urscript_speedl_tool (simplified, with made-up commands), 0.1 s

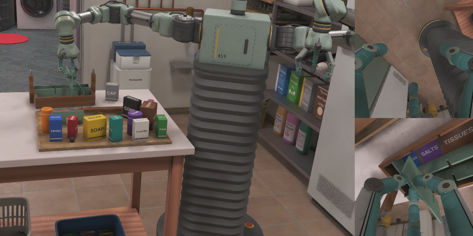R -415 632 1998, 11 99 6, -78 5 62, 10, tips 0 -15 146, 7 4 145, -14 8 146. L 518 434 1623, 0 100 0, -98 0 -22, 92, tips 0 53 146, 47 -27 147, -46 -27 147. Base. Camera 1648, 3 37 93, 100 -8 0

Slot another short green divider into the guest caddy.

right: speedl(in_tool([0.002, 0.004, 0.018, 0.00, 0.00, 0.00]), a=5)
right: rq_move(255)
right: set_thumb([0.000, 0.000, 0.000])
right: set_index([0.000, 0.000, 0.000])
right: set_middle([0.000, 0.000, 0.000])
left: speedl(in_tool([0.000, 0.000, 0.000, 0.00, 0.00, 0.00]), a=5)
left: rq_move(91)
left: set_thumb([0.000, 0.000, 0.000])
left: set_index([0.000, 0.000, 0.000])
left: set_middle([0.000, 0.000, 0.000])
set_base([0.000, 0.000, 0.00])
